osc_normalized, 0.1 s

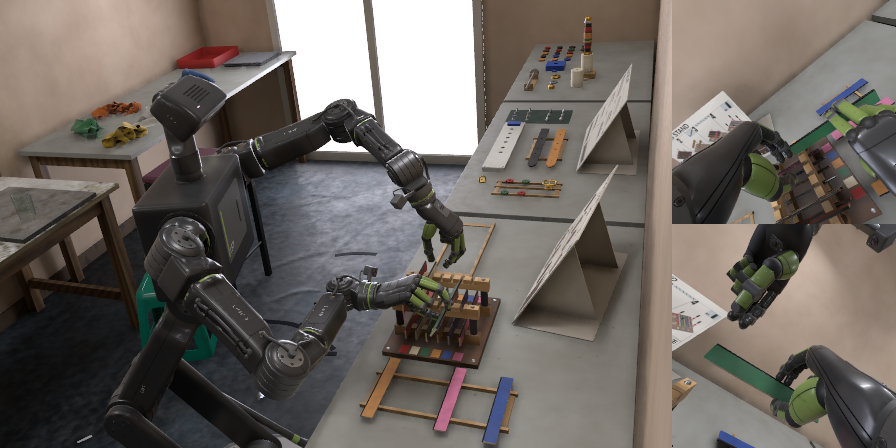R 563 -131 186, 80 -20 -56, 54 -15 83, 25, tips 15 27 124, 24 66 125, 6 67 125, -10 41 61, -22 40 55. L 563 -14 242, -17 4 -98, -95 25 18, 20, tips 15 -29 124, 24 -64 126, 7 -64 125, -10 -40 66, -21 -40 59. Base. Camera 599 -1389 1051, -17 88 -45, 98 12 -13

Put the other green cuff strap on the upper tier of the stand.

[-0.024, 0.052, 0.060, -0.028, -0.106, 0.000, 0.78, 0.000, 0.000, 0.000, 0.000, 0.000, 0.000, 0.000, 0.000, 0.000, 0.000, 0.000, 0.000, 0.000, 0.000, 0.000, 0.020, -0.068, 0.051, 0.006, 0.041, -0.007, 0.58, 0.000, 0.000, 0.000, 0.000, 0.000, 0.000, 0.000, 0.000, 0.000, 0.000, 0.000, 0.000, -0.002, 0.007, 0.005, 0.000, 0.000, 0.000]
